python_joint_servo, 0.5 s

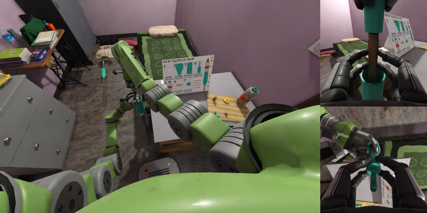R joints -24 62 -4 51 126 139 159, 642 50 1025, 0 -1 -100, 99 -15 0, 5, tips 20 -10 145, 18 11 145, -18 12 145, -18 -12 145. L joints 5 9 1 68 -98 59 150, 638 51 916, 70 -71 -4, -71 -70 0, 15, tips 19 14 145, 18 -17 146, -18 -17 146, -18 14 146. Torso joints 768. Base. Camera 100 -14 1599, 50 -12 -86, -23 -97 0
right.servo_j([-0.419, 1.077, -0.066, 0.882, 2.208, 2.422, 2.779])
right.gripper.move(0.005)
right.move_thumb(0.020, -0.010, 0.145)
right.move_index(0.018, 0.011, 0.145)
right.move_middle(-0.018, 0.012, 0.145)
right.move_ring(-0.018, -0.012, 0.145)
left.servo_j([0.082, 0.156, 0.014, 1.187, -1.718, 1.032, 2.618])
left.gripper.move(0.015)
left.move_thumb(0.019, 0.014, 0.145)
left.move_index(0.018, -0.017, 0.146)
left.move_middle(-0.018, -0.017, 0.146)
left.move_ring(-0.018, 0.014, 0.146)
torso.move(0.768)
base.move(0.000, 0.000, 0.000)

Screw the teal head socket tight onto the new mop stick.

right.servo_j([-0.418, 1.053, -0.019, 0.857, 2.210, 2.418, 2.293])
right.gripper.move(0.032)
right.move_thumb(0.018, -0.023, 0.147)
right.move_index(0.018, 0.024, 0.147)
right.move_middle(-0.018, 0.023, 0.146)
right.move_ring(-0.018, -0.024, 0.146)
left.servo_j([0.085, 0.153, 0.014, 1.189, -1.718, 1.032, 2.620])
left.gripper.move(0.001)
left.move_thumb(0.018, -0.018, 0.126)
left.move_index(0.018, 0.030, 0.110)
left.move_middle(-0.018, 0.031, 0.110)
left.move_ring(-0.018, -0.032, 0.111)
